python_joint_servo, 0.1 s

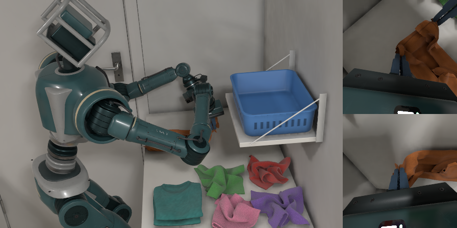R joints 57 28 -58 95 -125 85 -16, 538 -93 864, 30 20 -93, -91 37 -21, 3. L joints 49 10 -31 71 53 -83 -55, 600 40 858, 22 -53 -82, -98 -14 -17, 4. Torso joints 357. Base. Camera -361 -1506 1845, 40 78 -48, 87 -49 -8
right.servo_j([1.001, 0.496, -1.017, 1.651, -2.184, 1.491, -0.283])
right.gripper.move(0.003)
left.servo_j([0.853, 0.169, -0.542, 1.233, 0.925, -1.441, -0.963])
left.gripper.move(0.004)
torso.move(0.357)
base.move(0.000, 0.000, 0.000)

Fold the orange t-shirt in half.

right.servo_j([1.010, 0.495, -1.030, 1.747, -2.210, 1.544, -0.204])
right.gripper.move(0.004)
left.servo_j([0.805, 0.220, -0.524, 1.381, 0.935, -1.485, -0.913])
left.gripper.move(0.005)
